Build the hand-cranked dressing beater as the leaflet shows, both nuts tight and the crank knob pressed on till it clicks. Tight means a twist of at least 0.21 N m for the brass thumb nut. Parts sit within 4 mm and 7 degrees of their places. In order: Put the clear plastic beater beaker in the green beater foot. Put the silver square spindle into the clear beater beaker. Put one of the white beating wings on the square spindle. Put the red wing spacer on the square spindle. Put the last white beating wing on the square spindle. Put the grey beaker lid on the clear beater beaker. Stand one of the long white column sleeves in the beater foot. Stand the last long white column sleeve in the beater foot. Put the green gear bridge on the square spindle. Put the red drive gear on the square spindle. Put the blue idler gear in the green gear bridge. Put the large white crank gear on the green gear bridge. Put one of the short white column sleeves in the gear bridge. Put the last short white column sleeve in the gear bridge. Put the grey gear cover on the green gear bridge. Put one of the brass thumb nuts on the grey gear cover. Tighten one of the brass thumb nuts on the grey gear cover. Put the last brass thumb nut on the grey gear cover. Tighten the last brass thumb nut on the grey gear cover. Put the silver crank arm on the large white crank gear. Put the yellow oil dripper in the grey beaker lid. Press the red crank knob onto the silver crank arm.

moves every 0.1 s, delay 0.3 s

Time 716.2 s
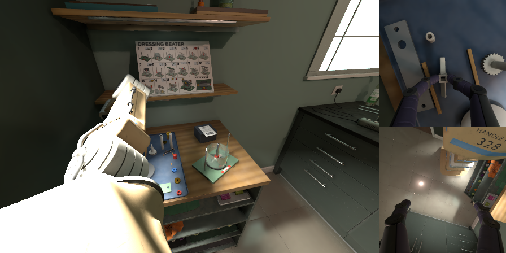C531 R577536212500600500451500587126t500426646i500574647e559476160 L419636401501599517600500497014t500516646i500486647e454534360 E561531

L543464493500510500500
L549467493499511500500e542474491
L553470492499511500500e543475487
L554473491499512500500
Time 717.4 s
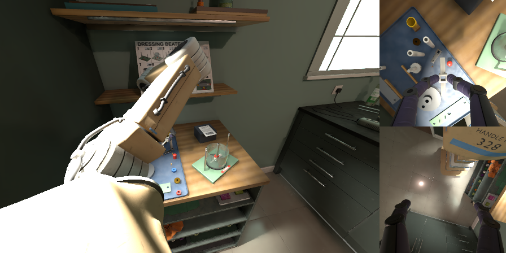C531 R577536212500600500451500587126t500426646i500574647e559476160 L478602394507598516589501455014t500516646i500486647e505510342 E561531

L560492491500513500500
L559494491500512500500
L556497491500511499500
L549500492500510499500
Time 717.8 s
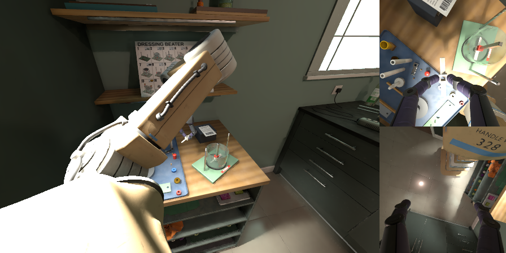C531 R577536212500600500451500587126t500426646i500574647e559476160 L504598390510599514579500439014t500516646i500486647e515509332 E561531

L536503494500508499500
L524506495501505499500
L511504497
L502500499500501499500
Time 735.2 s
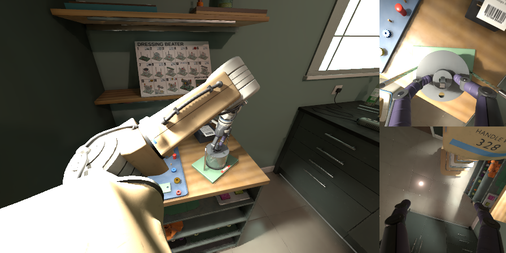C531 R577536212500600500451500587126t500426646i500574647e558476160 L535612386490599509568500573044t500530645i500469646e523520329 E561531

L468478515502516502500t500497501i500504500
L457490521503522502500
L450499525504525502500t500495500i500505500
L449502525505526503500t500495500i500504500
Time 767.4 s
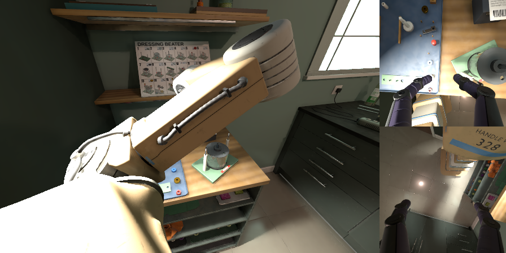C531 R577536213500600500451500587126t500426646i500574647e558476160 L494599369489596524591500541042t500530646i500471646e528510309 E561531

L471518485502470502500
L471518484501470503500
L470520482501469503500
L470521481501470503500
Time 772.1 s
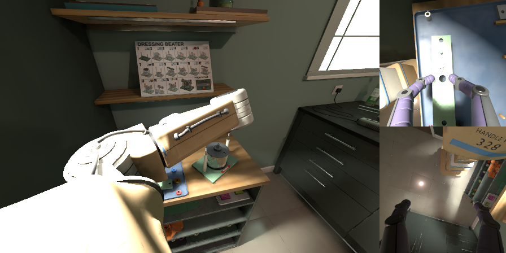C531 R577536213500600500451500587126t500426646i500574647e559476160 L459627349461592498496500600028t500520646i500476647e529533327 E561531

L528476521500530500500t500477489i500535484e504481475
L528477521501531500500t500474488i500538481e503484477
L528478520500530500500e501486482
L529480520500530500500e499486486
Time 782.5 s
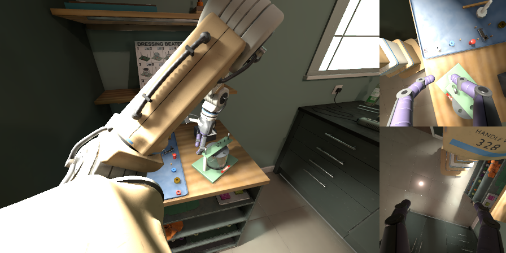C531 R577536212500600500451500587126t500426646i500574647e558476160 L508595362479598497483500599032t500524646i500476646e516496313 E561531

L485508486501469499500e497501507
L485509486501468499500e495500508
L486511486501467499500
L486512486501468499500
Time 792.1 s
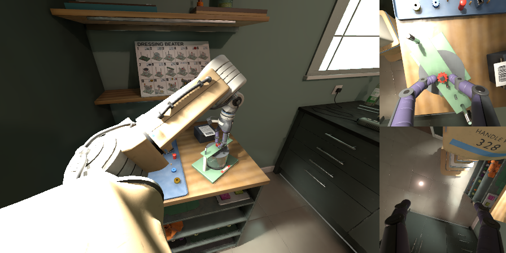C531 R576536212500600500451500587126t500426646i500574647e558476160 L536607386486599501482497598024t500520646i500479646e518520336 E561531

L457497505499522500500i500498500
L448507502498526501500
L446514497499528501500
L446518491499529501500
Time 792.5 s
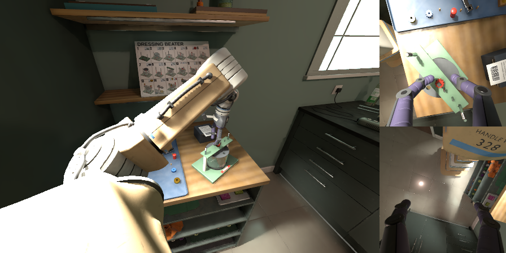C531 R576536212500600500451500587126t500426646i500574647e558476160 L525603388486599503501497600034t500525646i500475647e518517333 E561531

L446522485499530501500
L451525480499528500500e508521500
L453528477499527500500e505523504
L458530476500525501500e503526506
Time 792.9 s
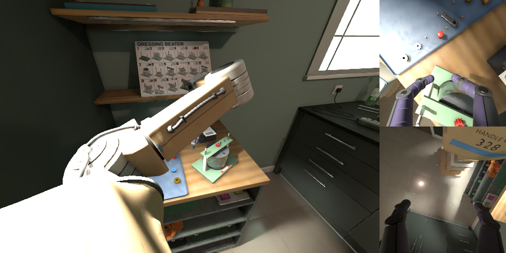C531 R577536212500600500451500587126t500426646i500574647e558476160 L502611385488599506543499590034t500526646i500475647e523524331 E561531

L466529477500521501500e501526507
L478524483500514501500e499520506
L487520488500508501500
L495510494500503500500
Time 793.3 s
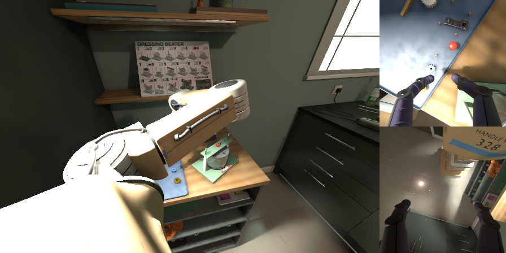C531 R577536212500600500451500587126t500426646i500574647e559476160 L484624376491599510572500569034t500526646i500475647e525534334 E561531

L499502497
hold
hold
L498506498
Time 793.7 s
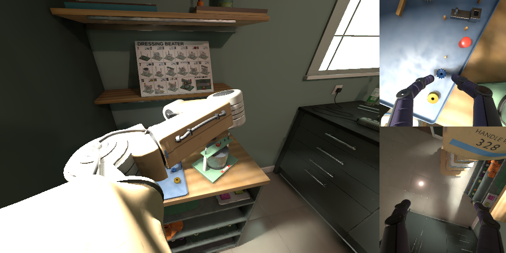C531 R577535212500600500451500587126t500426646i500574647e558476160 L481630373491599511577500564034t500526646i500475647e524538335 E561531

L498514498
L498516498
L499513498
L500507499
hold
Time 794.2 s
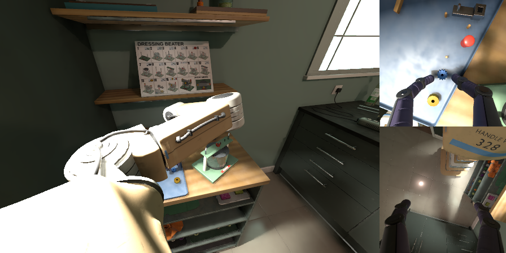C531 R577536212500600500451500587126t500426646i500574647e558476160 L480634373491599510577500564034t500526646i500475647e524542336 E561531

hold
Lt500495500i500505500
hold
Lt500494500
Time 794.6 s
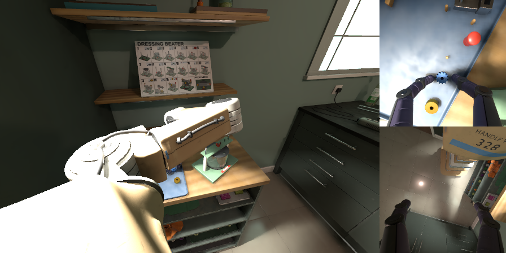C531 R577536212500600500451500587126t500426646i500574647e558476160 L480637373491599511577500564034t500526646i500475647e524544336 E561531

Lt500494500i500505500
Lt500495500i500505500
Lt500494500i500505500
Lt500494500i500506500
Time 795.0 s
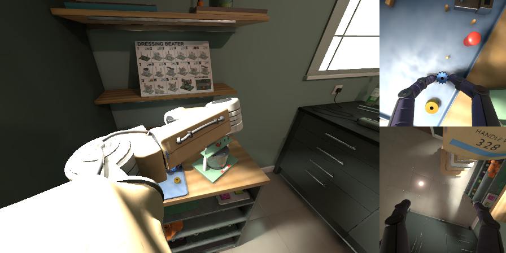C531 R577536213500600500451500587126t500426646i500574647e558476160 L480637373491599511577500564024t500520646i500479647e524544336 E561531

Lt500496498i500505498
L498500498t500494497i500507497
Lt500495497
Lt500492498i500508498
Lt500493498
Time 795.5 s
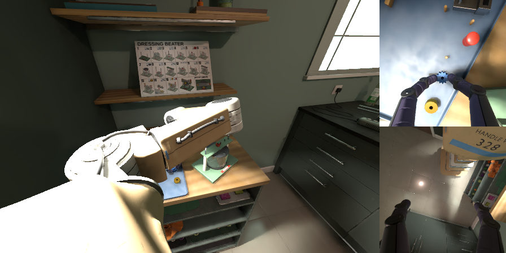C531 R577536212500600500451500587126t500426646i500574647e558476160 L480637373491599511577500564019t500518647i500482647e524544336 E561531

hold
L499497499
L500488499500501500500
L504477500500504500500
L513466504500510500500t500495499i500507498
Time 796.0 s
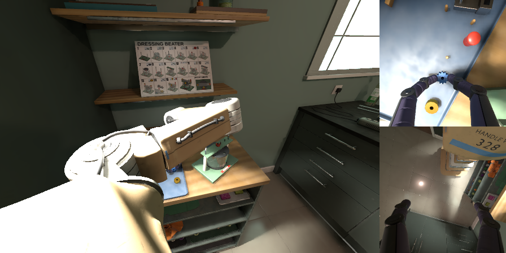C531 R577536212500600500451500587126t500426646i500574647e558476160 L480637373491599511577500564018t500517646i500482647e524544336 E561531

L522459508500517501500
L530459510500523501500
L536461512500527500500
L537466512499528500500e501472487
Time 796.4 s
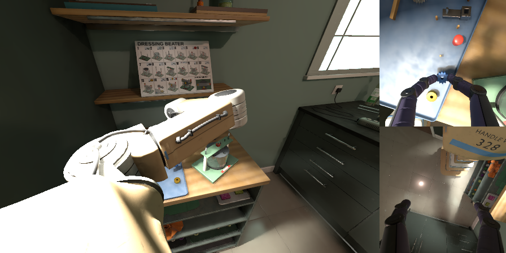C531 R577535212500600500451500587126t500426646i500574647e558476160 L486624375492599512585500552018t500517647i500482647e526535332 E561531

L539469512499528500500t500494498i500508497e497471490
L540473512500528499500i500509497e498480492
L541476511500528499500t500495498i500507498e498487495
L543480510500528499500e494485499
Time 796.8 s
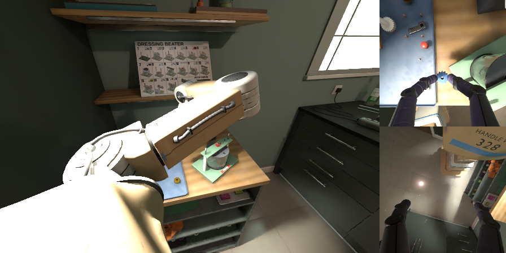C531 R577536212500600500451500587126t500426646i500574647e558476160 L502609381497599513599501513018t500517647i500482647e527523326 E561531

L542483510500527499500e493488502
L540487509501526499500
L536492507501523499500
L528499505500518499500
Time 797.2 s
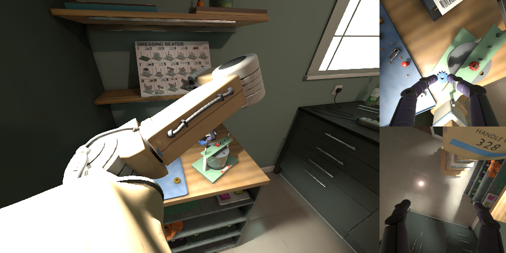C531 R577536212500600500451500587126t500426646i500574647e558476160 L521601386503599513596501471018t500517647i500482647e524517325 E561531

L519503503500512499500
L509502501
L502500499500502499500
hold
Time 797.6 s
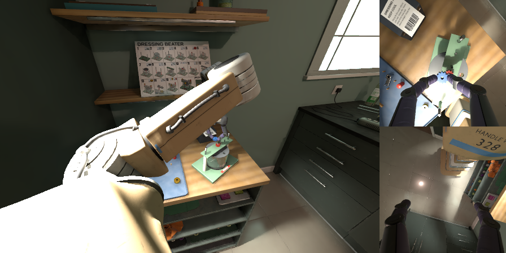C531 R577536212500600500451500587126t500426646i500574647e558476160 L534600389507599511584501446018t500517647i500482647e523519328 E561531

hold
hold
L502499498
L504499498501500500500
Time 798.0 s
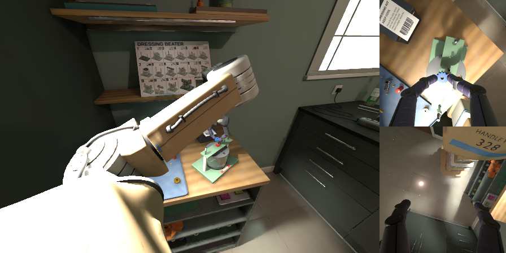C531 R576536212500600500451500587126t500426646i500574647e558476160 L535600389508599511583500444018t500517647i500482647e523519328 E561531

L504500499
L504500499
L504499498
L504499498501500501500
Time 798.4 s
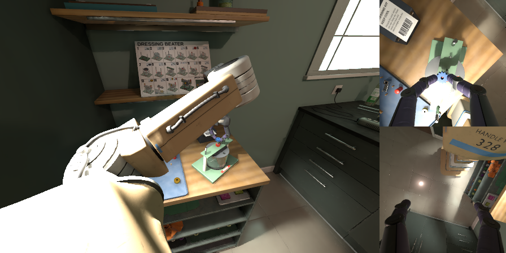C531 R577536212500600500451500587126t500426646i500574647e558476160 L536601389508599512583500444018t500517647i500482647e524520328 E561531

L504500499
L504501498
L502502498
L501502498
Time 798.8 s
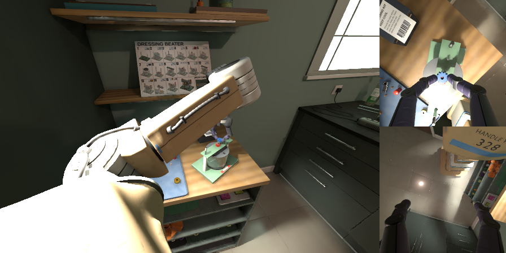C531 R576536212500600500451500587126t500426646i500574647e558476160 L538601389506599513583502444018t500517647i500482647e524520328 E561531

L500502499
L500503499
L499503498
L499503498
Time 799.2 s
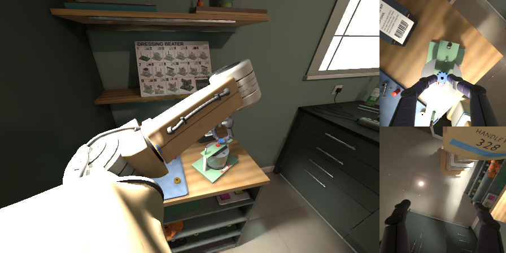C531 R576536212500600500451500587126t500426646i500574647e558476160 L539603389506599513583502444018t500517647i500482647e525521328 E561531

L499503499
L499503499
L499504498
L499505498
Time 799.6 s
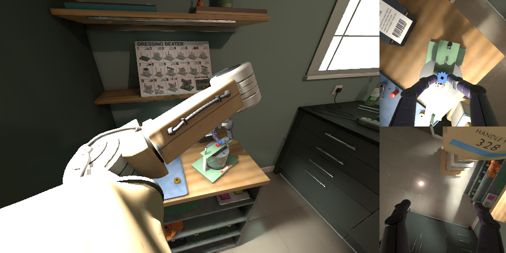C531 R576536212500600500451500587126t500426646i500574647e558476160 L539605389507599513583502444018t500517647i500482647e525523328 E561531

L499497499
hold
hold
hold
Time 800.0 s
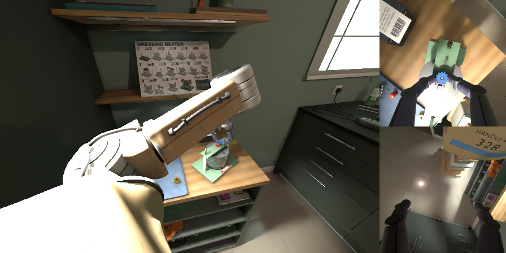C531 R577536212500600500451500587126t500426646i500574647e558476160 L539606389507599513583502444018t500517646i500482647e525523328 E561531

hold
hold
L499491498
L500485497
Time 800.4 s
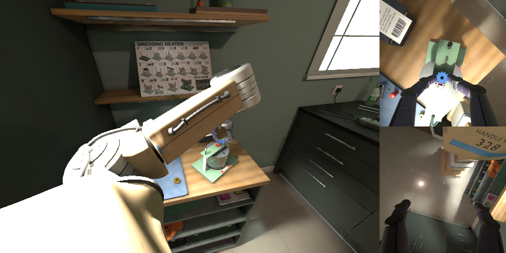C531 R576536212500600500451500587126t500426646i500574647e558476160 L539605389507599513583502444018t500517646i500482647e525523328 E561531

L502486491
L503491486
L502495489
hold
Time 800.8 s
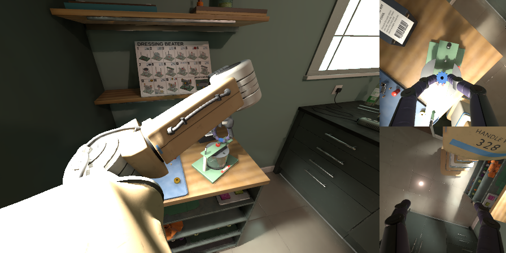C531 R576536212500600500451500587126t500426646i500574647e558476160 L540601387507599513583502444018t500517646i500482647e525520326 E561531

hold
Li500508497
hold
L499499498504500497500
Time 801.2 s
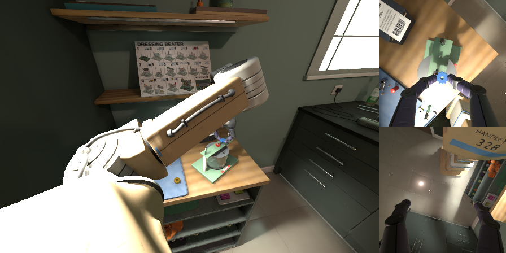C531 R576536212500600500451500587126t500426646i500574647e558476160 L541600385507599513583502444018t500517646i500482647e526520324 E561531

L499499497508500494500
L499500496509500494500
L498501497508500494500
L498500498505500496500
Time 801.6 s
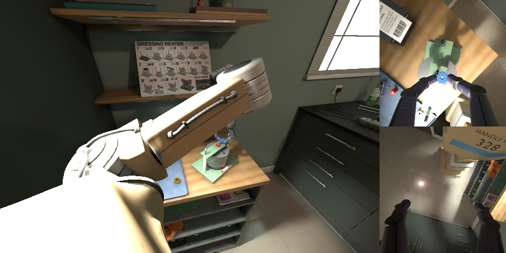C531 R576536212500600500451500587126t500426646i500574647e558476160 L541601385511598518583501444018t500517646i500482647e529520319 E561531

hold
hold
hold
L499499499
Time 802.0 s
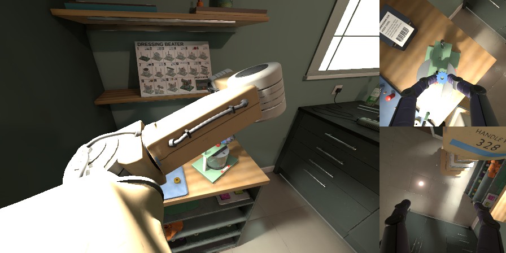C531 R577536212500600500451500587126t500426646i500574647e558476160 L540601385517595526583500445018t500517646i500482647e531521315 E561531

L498499501
L498500503
L498500504
L497501504
L497501504
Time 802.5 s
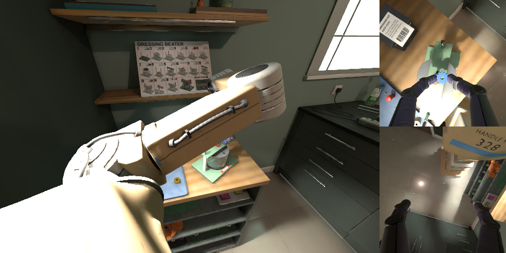C531 R577536212500600500451500587126t500426646i500574647e558476160 L540601385516595526583501445018t500517646i500482647e531521316 E561531

L498500504
L498501503
L498502502
L499503500
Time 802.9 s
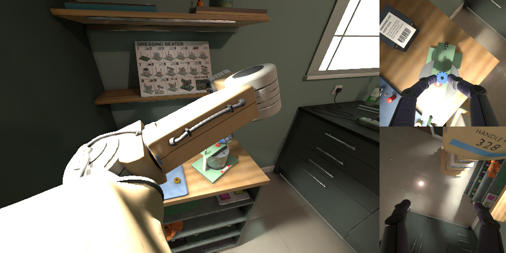C531 R577536212500600500451500587126t500426646i500574647e558476160 L540602387516595525583501445018t500517646i500482647e530522318 E561531

L499503499499500500500
L499503499
L499503499
L499504499
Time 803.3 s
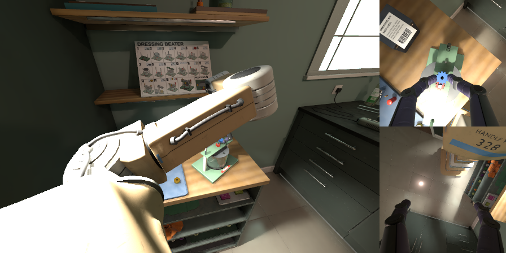C531 R577536212500600500451500587126t500426646i500574647e558476160 L539604388516595525583500445018t500517646i500482647e530523319 E561531

L499504499
L499504499
L499503499
L499498499
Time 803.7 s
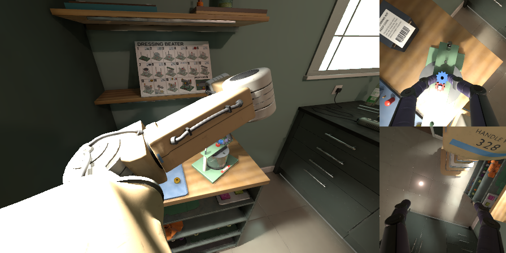C531 R577536212500600500451500587126t500426646i500574647e558476160 L539606389516596524583500445018t500517646i500482647e530524320 E561531

hold
hold
hold
hold
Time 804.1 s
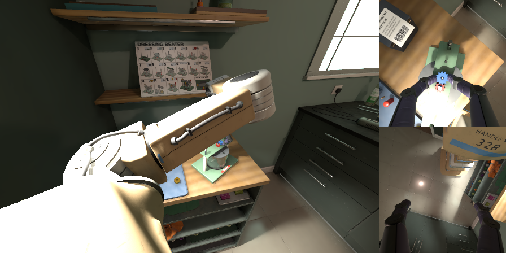C531 R577536212500600500451500587126t500426646i500574647e558476160 L539607389516596525583500445018t500517646i500482647e530524320 E561531

hold
Lt500496499i500506498
L500499498t500499500i500502500
Lt500501500i500499500
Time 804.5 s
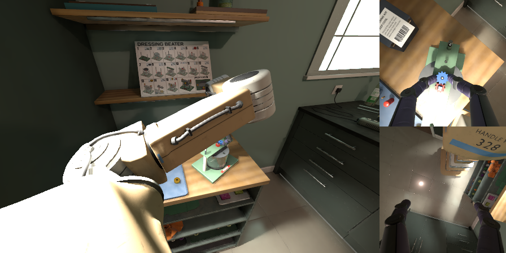C531 R576536212500600500451500587126t500426646i500574647e558476160 L539607389516596524583500445018t500517646i500482647e530524320 E561531

Lt500503500i500497500
L499499499t500505500i500495500
hold
Lt500503500
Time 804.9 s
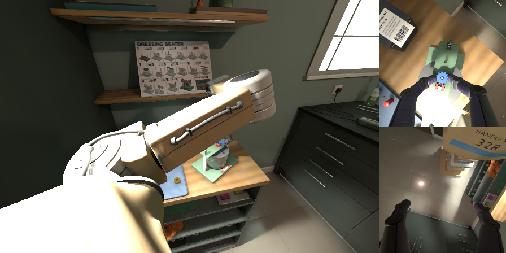C531 R577536212500600500451500587126t500426646i500574647e558476160 L539607388516596525583500445021t500518647i500480647e530524320 E561531

hold
Li500498500
Li500498500
Li500498500
L499498499
L499497499
L496489500t500501500i500500499
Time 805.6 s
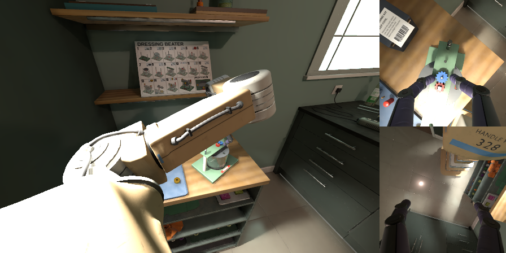C531 R577536212500600500451500587126t500426646i500574647e558476160 L539607388516596525583500445030t500523647i500476647e530524320 E561531

L490480501i500502500
L473481504501499499500
L455490508501498499500
L444497511
L439502512500498500500e479493528
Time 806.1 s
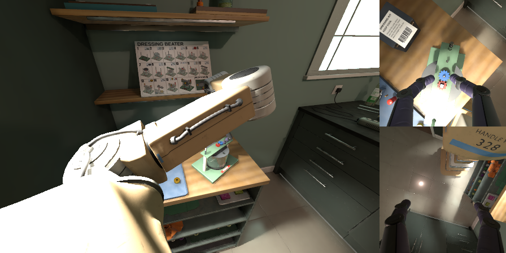C531 R576536212500600500451500587126t500426646i500574647e558476160 L536602389517595525583500445030t500523647i500476646e529521320 E561531

L440506511501498500500e474490529
L440507510501498500500e472495531
L441508510500498500500t500499500
L441509510501498500500
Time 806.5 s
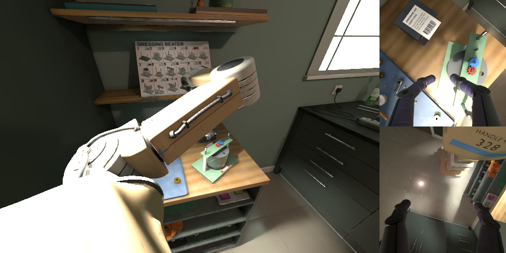C531 R577536212500600500451500587126t500426646i500574647e558476160 L512601394517595526585499447029t500523647i500477647e520517332 E561531

L440510510501498500500
L440510510501498500500
L442511510501498500500
L440512510501498500500
